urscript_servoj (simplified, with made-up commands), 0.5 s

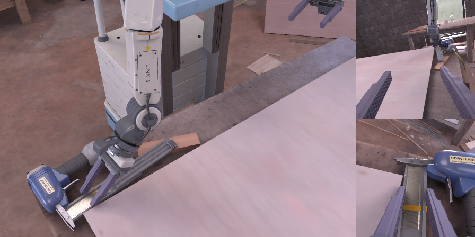R joints 47 69 97 -126 34 -24, 572 -666 40, 2 -69 -72, -99 -12 9, 33. L joints 25 56 143 82 80 -28, 550 50 242, 26 -96 -12, -96 -24 -15, 80. Torso joints 804. Camera 1062 -753 782, -56 39 -73, 58 81 -1
right: servoj([0.8261, 1.2034, 1.6933, -2.2001, 0.6011, -0.4104])
right: rq_move(149)
left: servoj([0.4420, 0.9821, 2.4974, 1.4388, 1.4023, -0.4873])
left: rq_move(0)
set_torso([0.804])

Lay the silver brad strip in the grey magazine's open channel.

right: servoj([0.8064, 1.1707, 1.7423, -2.1987, 0.6145, -0.3906])
right: rq_move(145)
left: servoj([0.4429, 0.9827, 2.4963, 1.4375, 1.4024, -0.4865])
